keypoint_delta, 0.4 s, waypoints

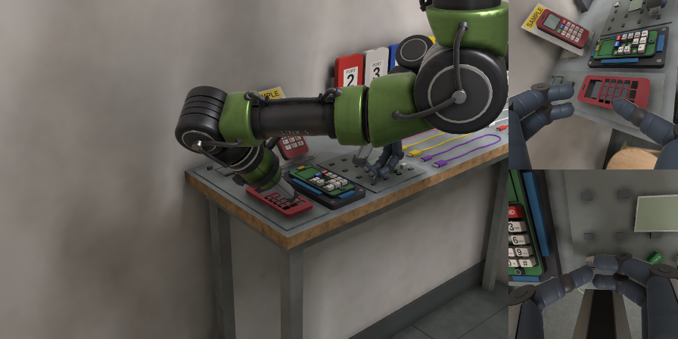R 220 519 1063, -12 99 -2, 77 11 63, 0, tips 0 -9 129, 12 9 131, -12 6 130. L 13 450 951, 19 52 83, 68 54 -49, 40, tips 0 29 130, 12 -28 131, -12 -28 131. Base. Camera 534, -1 42 91, 100 3 0

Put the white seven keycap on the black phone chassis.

R505493492472492496447489510t500502499i500497498m500500500 L500500500t500500500i500500500m500500500
